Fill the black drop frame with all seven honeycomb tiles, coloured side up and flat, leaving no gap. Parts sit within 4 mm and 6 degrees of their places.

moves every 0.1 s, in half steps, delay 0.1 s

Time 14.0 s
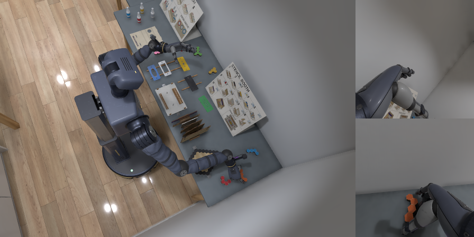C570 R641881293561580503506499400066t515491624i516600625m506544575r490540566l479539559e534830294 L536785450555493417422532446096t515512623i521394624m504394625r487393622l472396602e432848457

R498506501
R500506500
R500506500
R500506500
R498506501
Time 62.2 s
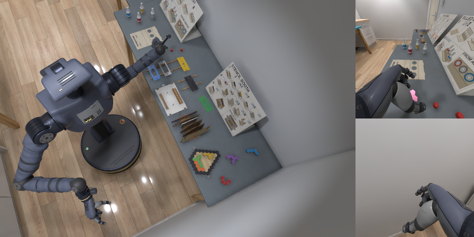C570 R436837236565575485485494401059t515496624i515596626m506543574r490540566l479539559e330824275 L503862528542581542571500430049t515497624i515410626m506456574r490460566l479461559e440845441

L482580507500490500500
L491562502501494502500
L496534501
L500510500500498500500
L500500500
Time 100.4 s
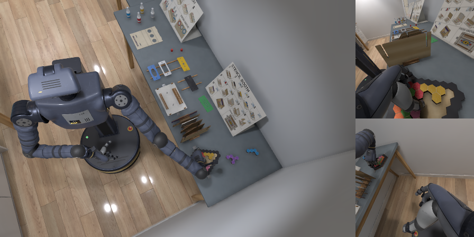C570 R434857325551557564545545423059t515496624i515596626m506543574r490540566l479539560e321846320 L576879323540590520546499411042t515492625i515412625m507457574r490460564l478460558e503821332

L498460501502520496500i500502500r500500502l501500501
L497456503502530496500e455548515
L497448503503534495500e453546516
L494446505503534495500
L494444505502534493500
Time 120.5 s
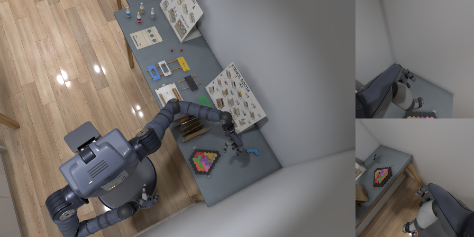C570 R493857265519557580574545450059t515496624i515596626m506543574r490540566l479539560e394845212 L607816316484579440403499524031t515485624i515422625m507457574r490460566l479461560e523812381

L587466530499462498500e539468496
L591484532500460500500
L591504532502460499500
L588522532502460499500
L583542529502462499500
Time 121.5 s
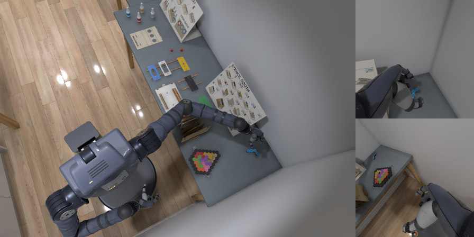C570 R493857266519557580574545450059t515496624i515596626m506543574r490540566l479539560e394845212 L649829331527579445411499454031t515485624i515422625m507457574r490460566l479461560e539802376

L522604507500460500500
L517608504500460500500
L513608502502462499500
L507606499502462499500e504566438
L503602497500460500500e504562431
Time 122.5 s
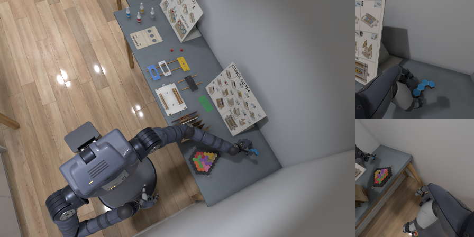C570 R493857265519557580574545450059t515496624i515596626m506543574r490540566l479539560e394845212 L656878333556579474457500409031t515485624i515422625m507457574r490460566l479461560e543826348

L498502501500498500500
L498500501
hold
hold
L503502503500502500500t500495500i500505500
L502506506500504500500
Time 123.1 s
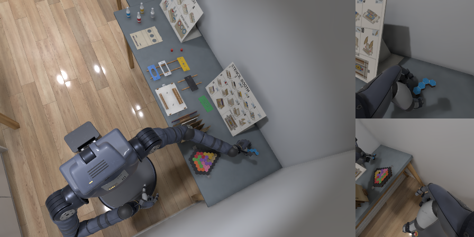C570 R493857265519557580574545450059t515496624i515596626m506543574r490540566l479539560e394845212 L656879333556579475459500409031t515485624i515422625m507457574r490460566l479461560e543827346

L502510506500504500500i500505500
L501512502t500496500i500505500
L502514499i500505500
L499514498t500497500i500505500
L499510498t500496500i500505500
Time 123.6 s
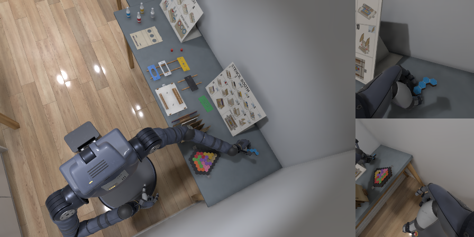C570 R493857265519557580574545450059t515496624i515596626m506543574r490540566l479539560e394845212 L657882334556579474457500410020t515478624i515430625m507457574r490460566l479461560e543827345

L500508500t500496500i500505500
Lt500496500i500505500
L500500500t500496500i500505500
Lt500496500i500505500
Lt500496500i500506500
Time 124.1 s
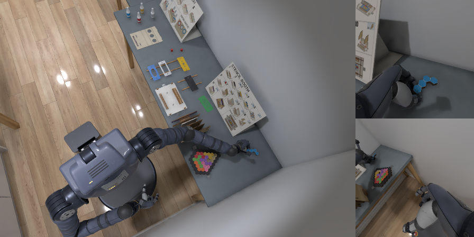C570 R493857265519557580574545450059t515496624i515596626m506543574r490540566l479539560e394845212 L657883334556579474457500410012t515473624i515437626m507457574r490460566l479461560e543828344

Li500504499
Lt500493498i501508497m500500498r500500498l500499498
L500498500t501488497i502511496m500500497r500500497l501500497
L500492500m500500497l501499497
L500476500500506500500t501487497i502511497m500500497r500500497l501499497
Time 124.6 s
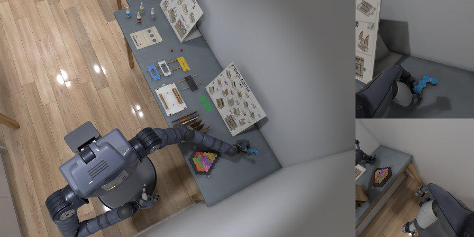C570 R493857265519557580574545450059t515496624i515596626m506543574r490540566l479539560e394845212 L657883334556579474457500410010t515473624i515439625m507456572r490460564l479461557e543827344

L498460501500512500500m500500497r500500497
L498438504500522500500m500500497l500500498
L500418506500532500500i501512496m500500497r500500497l500500498e497454576
L498404504500536500500e501438584
L496400501498538501500i502512496m500500497r500499497l500499498
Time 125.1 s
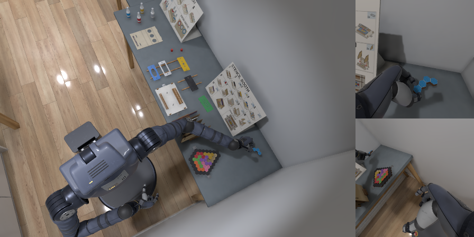C570 R493857266519557580574545450059t515496624i515596626m506543574r490540566l479539560e394845212 L656868334550579464441501419009t515472624i515439626m507456567r490460560l479460554e542822356

L494400500498540501500
L492400499500540500500m500500497l500499498
L489400499500540500500m500499498r500499499
L485400497500538500500
L479402497500538500500
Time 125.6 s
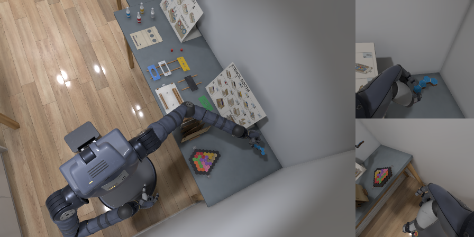C570 R493857266519557580574545450059t515496624i515596626m506543574r490540566l479539560e394846212 L654841334534579449416500445010t515472624i516439626m507456564r490459557l478459551e541804373

L473404497498538501500t502488497m500500499r499499499
L466408495498540501500
L457414493500540500500
L442426492500538500500e482502513
L428440491500538500500e478508514
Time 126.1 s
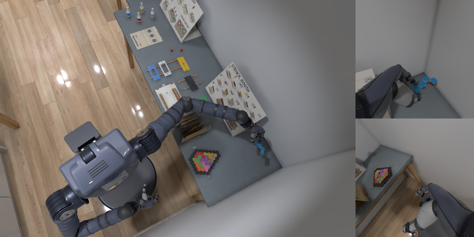C570 R493857265519557580574545450059t515496624i515596626m506543574r490540566l479539560e394846212 L644817332514579440403500477010t515472625i516439626m507455562r490458556l478459551e538798379

L417462490498540501500e471520512
L412484487498540501500e465528512
L410510485498538501500
L413534485501538502500
L424558489500540503500
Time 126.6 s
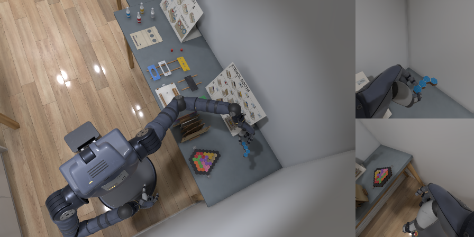C570 R493857265519557580574545450059t515496624i515596626m506543574r490540566l479539560e394845212 L620811328493579439401501512010t515472625i516439626m507455562r490458556l478459551e530803382

L437574488500540503500
L450586491498538501500
L461592492498538501500
L471596494500538500500
L479598494500538500500e513512484
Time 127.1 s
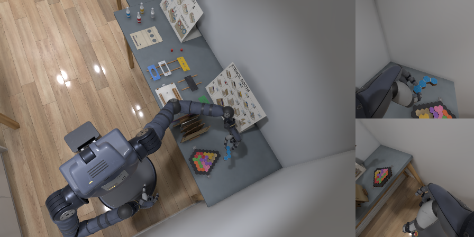C570 R493857266519557580574545450059t515496624i515596626m506543574r490540566l479539560e394845212 L605832326472579445411500546010t515472625i516439626m507455562r490458556l478459551e523813381

L482598494500538500500
L488598495500538500500
L492598497500538500500
L495598497502538499500
L496594495502538499500
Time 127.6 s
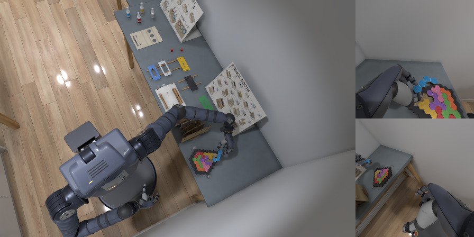C570 R493857266519557580574545450059t515496624i515596626m506543574r490540566l479539560e394845212 L601859325454578458433500574010t515472625i516439626m507455562r490458556l478459551e530816374

L499586496502536499500
L500566497502530499500
L502546499502520499500
L500526500502510499500
hold
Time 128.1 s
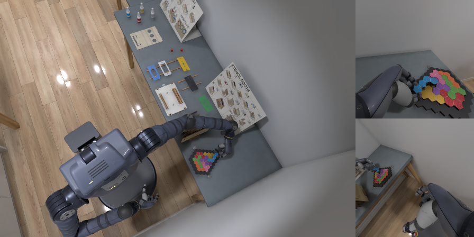C570 R493857265519557580574545450059t515496624i515596626m506543574r490540566l479539560e394845212 L600877325445579472455500589010t515472625i516439626m507455562r490458556l478459551e543818359

hold
hold
hold
hold
hold
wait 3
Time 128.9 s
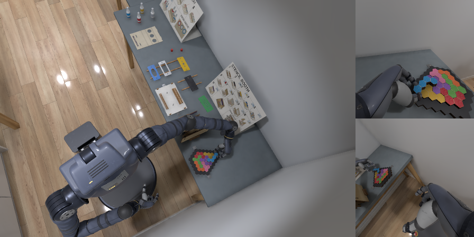C570 R493857265519557580574545450059t515496624i515596626m506543574r490540566l479539560e394845212 L600877325445579472455500589010t515472625i516439626m507455562r490458556l478459551e544818358

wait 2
L503504500498500504500
L503506500499500508500
L503506500
L502506499
L500506500
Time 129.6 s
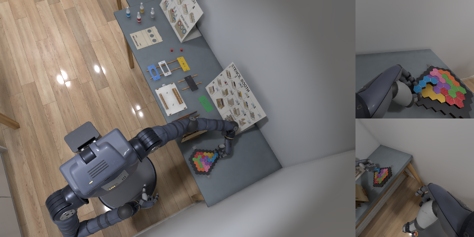C570 R493857265519557580574545450059t515496624i515596626m506543574r490540566l479539560e394845212 L601879325442577472455499589010t515472625i516439626m507455562r490458556l478459551e547817355

L498506501
hold
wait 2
L500500500
hold
hold
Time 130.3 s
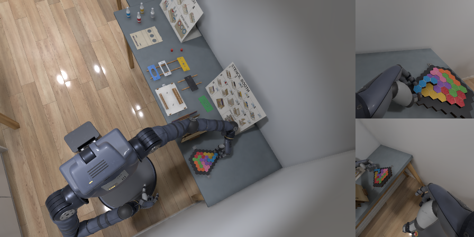C570 R493857266519557580574545450059t515496624i515596626m506543574r490540566l479539560e394845212 L601880325442577472455499589010t516472625i516439626m507455562r490458556l478459551e547817354

hold
L500500497
L500502497500502500500
L499504498
hold
L499504498
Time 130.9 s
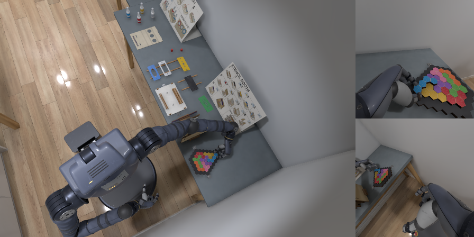C570 R493857265519557580574545450059t515496624i515596626m506543574r490540566l479539560e394845212 L601880324442577473456499590010t516472625i516439626m507455562r490458556l478459551e548817353

L500504500
hold
L500500500
hold
hold
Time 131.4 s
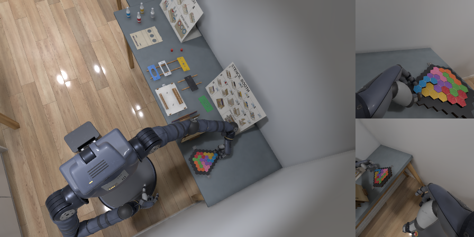C570 R493857265519557580574545450059t515496624i515596626m506543574r490540566l479539560e394845212 L601881324442577473456499590010t516472625i516439626m507455562r490458556l478459551e548817352

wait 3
Lt501494499i501506499
Lt499500500i500501500
Lt500502500i500499500
Lt500503500i500497500
Lt500503500i500496500
Lt500507500i500490500m500500502r500501502l500501502
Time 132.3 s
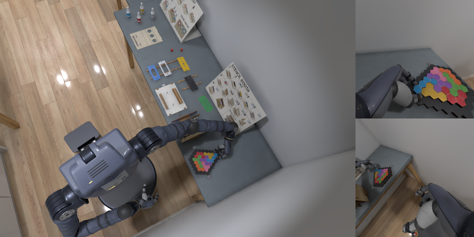C570 R493857265519557580574545450059t515496624i515596626m506543574r490540566l479539560e394845212 L601881324442577473456499590013t515475625i516437626m507455562r490458556l478459551e548817352

Lt500508500i499487499m500501506r501503503l501503503
Lt500506500i499488499r500501506l501502505
Lt500501500i499492499m499500506r500501504
Li499500500m499500506r500501503
L499498498t500498500r500500502l500500502
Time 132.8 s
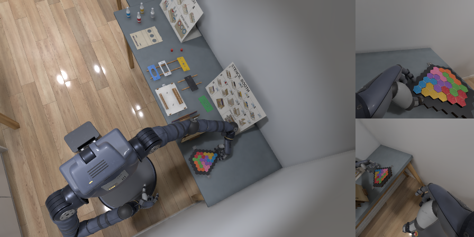C570 R493857265519557580574545450059t515496624i515596626m506543574r490540566l479539560e394845212 L601881324442577473456499590028t515482625i515423625m507456569r490460561l479461556e548817352

L500496500i500504501m500500503r500500502
L500484500m500500502r500500502l500500502
L500466500r500500502
L498444494l500500502
L494422484r500499501
